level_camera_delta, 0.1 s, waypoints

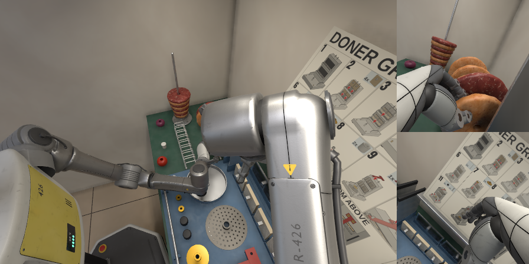R 128 390 233, 0 100 0, 88 0 47, 104, tips 9 -10 133, 25 112 135, 7 113 135, -11 113 131. L 60 777 583, 66 51 55, 54 18 -82, 14, tips 16 -35 134, 23 -65 135, 6 -65 135, -11 -67 131. Base. Camera 899, -3 75 66, 100 4 0

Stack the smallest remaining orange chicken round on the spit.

R498499500500500500500t500500500m500500500r500500500 L472466492489518496486t503463483i499522490m500512495r500503499 B500500500
